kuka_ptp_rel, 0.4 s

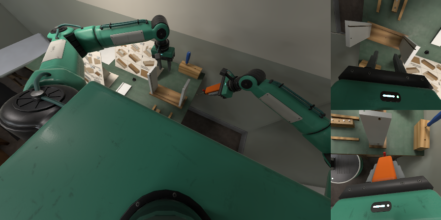R joints 63 36 -78 105 73 -60 -38, 570 -31 240, 13 50 -85, 96 15 24, 42. L joints 70 56 -73 111 82 -88 -119, 544 268 295, 2 -10 -100, -14 99 -10, 45. Torso joints 786. Base. Head 28 65. Camera 110 31 774, 37 20 -91, 48 -88 0

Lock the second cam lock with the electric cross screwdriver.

R: PTP_REL {A1 -8.21, A2 3.30, A3 4.61, A4 0.18, A5 1.27, A6 7.77, A7 22.28}
R: GRIP(32.3)
L: PTP_REL {A1 2.78, A2 -15.00, A3 -3.52, A4 -1.91, A5 -2.86, A6 -5.37, A7 6.72}
SET_torso({t1 -1.1})
